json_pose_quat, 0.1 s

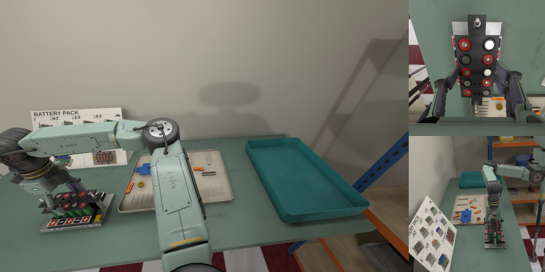R 569 427 95, 0 0 -100, 100 -1 0, 73. Base. Camera 243 -11 561, 81 -10 -58, -12 -99 0
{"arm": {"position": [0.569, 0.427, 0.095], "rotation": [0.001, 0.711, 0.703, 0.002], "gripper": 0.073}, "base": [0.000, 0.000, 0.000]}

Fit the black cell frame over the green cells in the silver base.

{"arm": {"position": [0.569, 0.428, 0.094], "rotation": [0.001, 0.711, 0.703, 0.001], "gripper": 0.084}}
